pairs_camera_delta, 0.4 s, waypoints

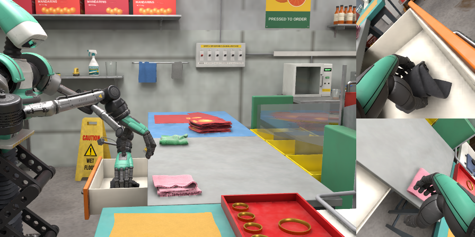R -144 120 1275, -9 98 15, 98 7 17, 66, tips 15 7 124, 21 87 126, 4 87 126, -13 87 122, -28 89 109. L -241 279 1551, 0 99 16, -7 -16 98, 66, tips 15 -6 124, 21 -88 125, 4 -87 125, -13 -84 122, -27 -87 110. Base. Camera 1240, 0 -99 -17

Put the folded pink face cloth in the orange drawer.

R: position x=+0 y=+0 z=+0 grip=+1 thumb thumb_x=+0 thumb_y=+0 thumb_z=+0 index index_x=+0 index_y=+1 index_z=+0 middle middle_x=+0 middle_y=+0 middle_z=+0 ring ring_x=+0 ring_y=+0 ring_z=+0 little little_x=+0 little_y=-1 little_z=+0 | L: position x=+0 y=-2 z=+0 thumb thumb_x=+0 thumb_y=-1 thumb_z=+0 index index_x=+0 index_y=+0 index_z=+0 middle middle_x=+0 middle_y=+0 middle_z=+0 ring ring_x=+0 ring_y=-4 ring_z=-1 little little_x=+0 little_y=-3 little_z=+0 | base forward=+0 left=+0 turn_left=+0.0
